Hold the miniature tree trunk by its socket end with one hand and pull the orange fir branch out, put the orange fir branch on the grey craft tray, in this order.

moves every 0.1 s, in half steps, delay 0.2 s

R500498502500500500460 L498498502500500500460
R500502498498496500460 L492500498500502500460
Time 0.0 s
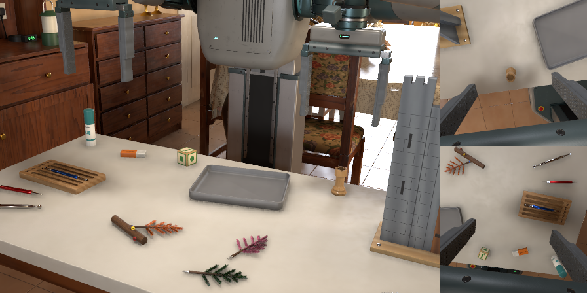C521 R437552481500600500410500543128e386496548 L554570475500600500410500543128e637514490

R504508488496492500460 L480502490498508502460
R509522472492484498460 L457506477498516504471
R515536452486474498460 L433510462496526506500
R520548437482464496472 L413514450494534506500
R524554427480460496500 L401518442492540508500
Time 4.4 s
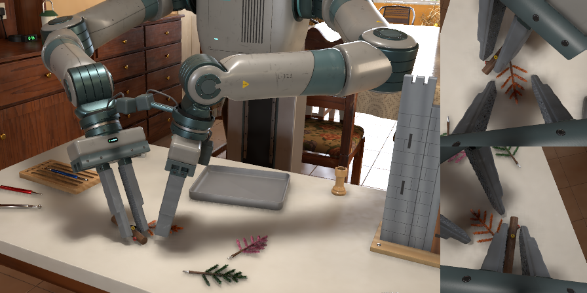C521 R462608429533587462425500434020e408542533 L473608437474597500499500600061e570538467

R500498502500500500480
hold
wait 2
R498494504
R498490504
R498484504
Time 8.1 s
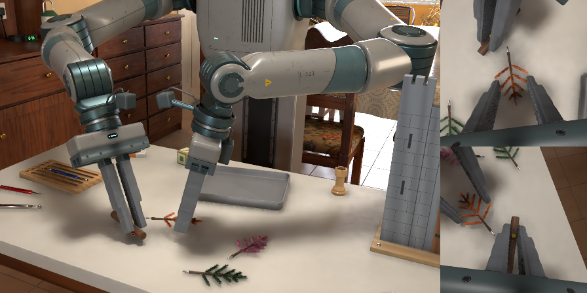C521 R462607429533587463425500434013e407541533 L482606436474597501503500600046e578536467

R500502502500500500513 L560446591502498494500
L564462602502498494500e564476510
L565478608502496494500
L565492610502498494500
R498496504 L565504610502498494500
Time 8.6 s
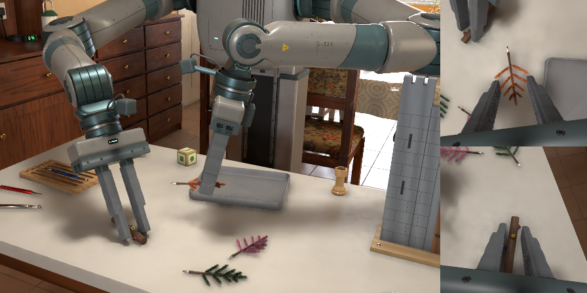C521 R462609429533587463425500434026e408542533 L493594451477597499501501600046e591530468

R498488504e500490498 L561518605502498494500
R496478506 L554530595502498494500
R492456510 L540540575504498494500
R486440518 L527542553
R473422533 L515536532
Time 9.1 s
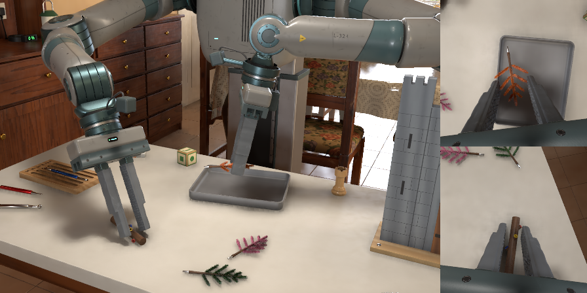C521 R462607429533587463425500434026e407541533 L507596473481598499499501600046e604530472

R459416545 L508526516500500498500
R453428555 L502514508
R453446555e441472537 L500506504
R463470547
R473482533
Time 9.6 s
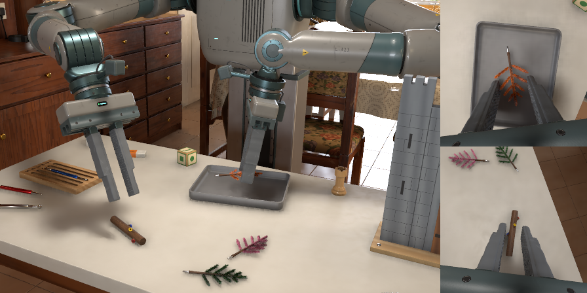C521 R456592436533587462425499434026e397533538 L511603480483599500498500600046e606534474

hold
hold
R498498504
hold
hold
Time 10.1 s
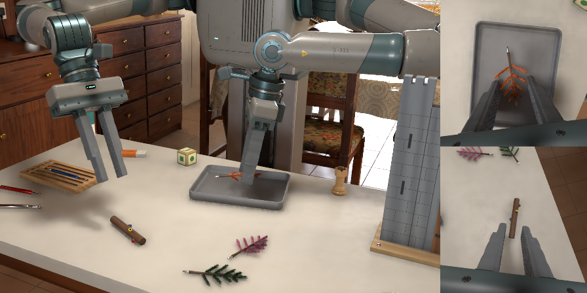C521 R451589442533587463425500434026e390531543 L510603480483599500498500600046e606534474

hold
L500504502
L500512502
L500522502
L500524502
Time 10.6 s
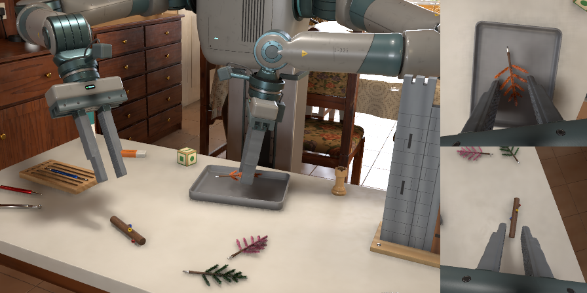C521 R450589442533587463425500434026e390531544 L510603480483599500498500600046e606534474

L500522502
L498514504
L498506504
hold
L500500502
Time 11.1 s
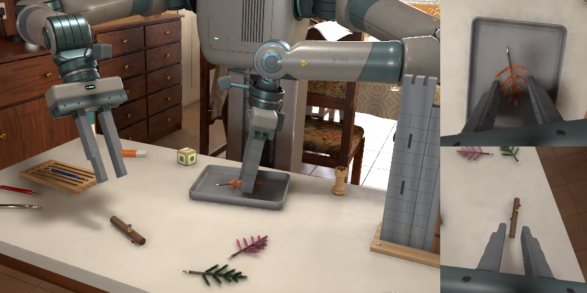C521 R451589442533587463425500434026e390531543 L511608480483599500498500600046e606537474

hold
hold
hold
L500498502500500500520
hold
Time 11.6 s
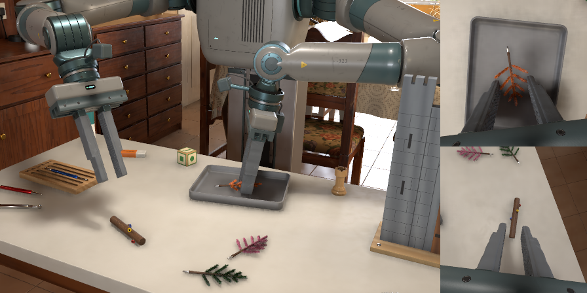C521 R451589442533587463425500434026e390531543 L510609480483599500498500600046e606537474

hold
hold
L498492502
L500480502
L500458504
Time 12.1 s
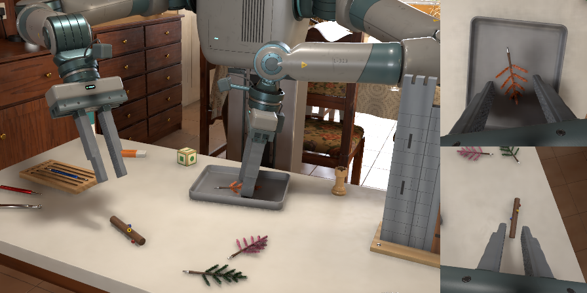C521 R451589442533587463425500434026e390531543 L511609480483599500498500600066e606537474

L502424504e500458492
L502396502e500442490
L504380502e498432490
L506380504
L508390504
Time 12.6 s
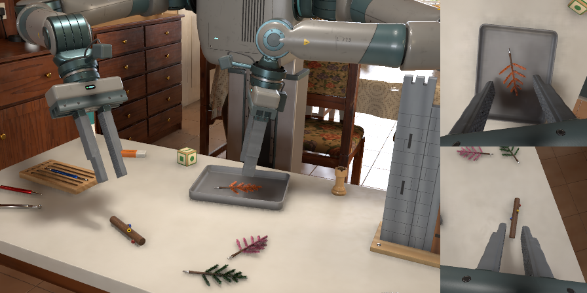C521 R451589442533587463425500434026e390531543 L511595480483599499498500600066e607531473

L508410504
L506436502
L502460502
L500480502
hold
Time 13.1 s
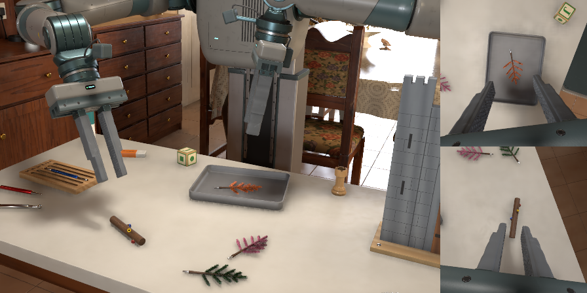C521 R451589442533587463425500434026e390531544 L512575480483599500498500600066e608520472

hold
L500498502
hold
hold
hold
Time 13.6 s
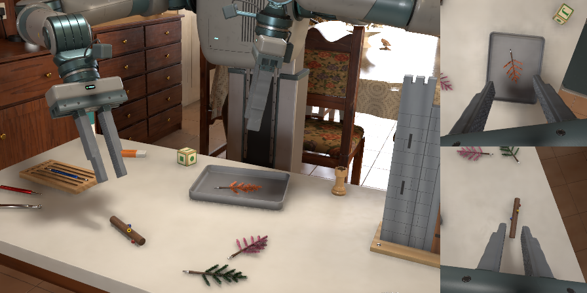C521 R451589442533587463425500434026e390531543 L512574480483599500498500600066e607518472

hold
hold
hold
hold
hold
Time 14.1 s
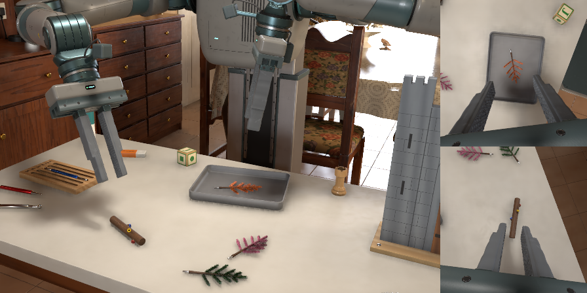C521 R451589442533587463425500434026e390531543 L513574480483599500498500600066e607518472

done
